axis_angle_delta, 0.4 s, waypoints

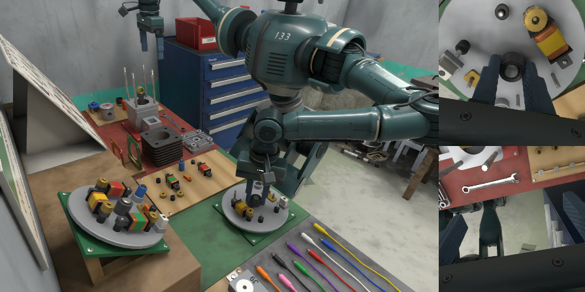R 356 -322 259, 0 0 -100, 0 -100 0, 110. L 394 284 42, 0 0 -100, 61 -79 0, 26. Base. Camera 805 614 525, -54 -64 -54, -78 62 5

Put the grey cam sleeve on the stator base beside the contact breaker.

right position: 0.0 0.0 0.0
left position: 0.1 0.0 -0.3; rotation: 0.70 -0.63 0.33 0.1; gripper: 0.0
base: 0.0 0.0 0.0
